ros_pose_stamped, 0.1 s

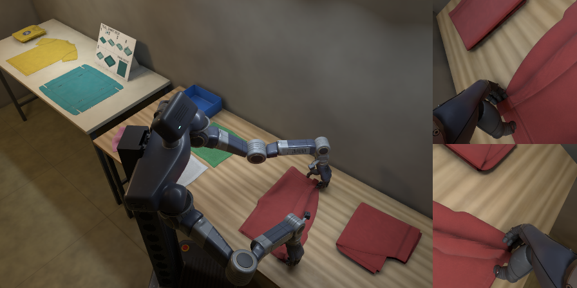R 496 -121 843, -47 33 -82, 67 -47 -57, 53, tips 15 13 124, 21 81 125, 4 81 125, -13 81 121, -28 83 109. L 632 278 840, -43 25 -87, -75 44 50, 52, tips 15 -13 124, 21 -80 125, 4 -80 125, -13 -81 122, -28 -83 110. Base. Camera 393 -982 2305, -13 71 -69, 99 13 -6
right_pose: {position: {x: 0.4956, y: -0.1213, z: 0.8427}, orientation: {x: -0.847, y: -0.439, z: 0.138, w: 0.266}}
right_gripper: {position: 0.0526}
right_thumb: {thumb_x: 0.0153, thumb_y: 0.0130, thumb_z: 0.1242}
right_index: {index_x: 0.0209, index_y: 0.0806, index_z: 0.1250}
right_middle: {middle_x: 0.0042, middle_y: 0.0807, middle_z: 0.1251}
right_ring: {ring_x: -0.0128, ring_y: 0.0807, ring_z: 0.1213}
right_little: {little_x: -0.0277, little_y: 0.0830, little_z: 0.1090}
left_pose: {position: {x: 0.6317, y: 0.2784, z: 0.8398}, orientation: {x: 0.481, y: -0.838, z: -0.224, w: 0.128}}
left_gripper: {position: 0.0523}
left_thumb: {thumb_x: 0.0150, thumb_y: -0.0130, thumb_z: 0.1243}
left_index: {index_x: 0.0213, index_y: -0.0801, index_z: 0.1253}
left_middle: {middle_x: 0.0040, middle_y: -0.0804, middle_z: 0.1254}
left_ring: {ring_x: -0.0129, ring_y: -0.0812, ring_z: 0.1215}
left_little: {little_x: -0.0280, little_y: -0.0829, little_z: 0.1097}
base: {forward: 0.0000, left: 0.0000, turn_left: 0.000}

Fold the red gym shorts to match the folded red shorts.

right_pose: {position: {x: 0.4959, y: -0.1217, z: 0.8476}, orientation: {x: -0.849, y: -0.440, z: 0.134, w: 0.260}}
right_thumb: {thumb_x: 0.0153, thumb_y: 0.0126, thumb_z: 0.1243}
right_index: {index_x: 0.0208, index_y: 0.0812, index_z: 0.1252}
right_middle: {middle_x: 0.0039, middle_y: 0.0810, middle_z: 0.1251}
right_ring: {ring_x: -0.0129, ring_y: 0.0807, ring_z: 0.1213}
right_little: {little_x: -0.0276, little_y: 0.0821, little_z: 0.1090}
left_pose: {position: {x: 0.6316, y: 0.2782, z: 0.8437}, orientation: {x: 0.482, y: -0.839, z: -0.218, w: 0.126}}
left_gripper: {position: 0.0520}
left_thumb: {thumb_x: 0.0152, thumb_y: -0.0127, thumb_z: 0.1242}
left_index: {index_x: 0.0214, index_y: -0.0804, index_z: 0.1254}
left_middle: {middle_x: 0.0037, middle_y: -0.0810, middle_z: 0.1255}
left_ring: {ring_x: -0.0130, ring_y: -0.0813, ring_z: 0.1215}
left_little: {little_x: -0.0279, little_y: -0.0831, little_z: 0.1096}
base: {forward: 0.0001, left: -0.0002, turn_left: 0.000}
